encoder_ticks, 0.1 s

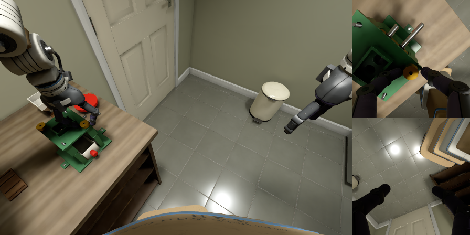R joints 149 53 -127 136 -76 31 56, 270 -336 256, 0 0 -100, -35 94 0, 69, tips 0 -43 146, 0 42 147. L joints 118 25 -125 101 -63 20 -102, 408 239 157, 0 0 -100, 10 -100 0, 30, tips 0 24 146, 0 -23 147. Torso joints 590. Base. Camera 90 -10 571, 59 -7 -80, -13 -99 0
3743,2654,607,3601,1182,2405,2682,69,0,-43,146,0,42,147,3388,2337,622,3194,1332,2272,889,30,0,24,146,0,-23,147,590,0,0,2048

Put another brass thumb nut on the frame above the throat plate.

3743,2654,607,3601,1182,2405,2682,69,0,-43,146,0,42,147,3417,2347,633,3199,1308,2298,909,34,0,26,146,0,-25,147,590,0,0,2048
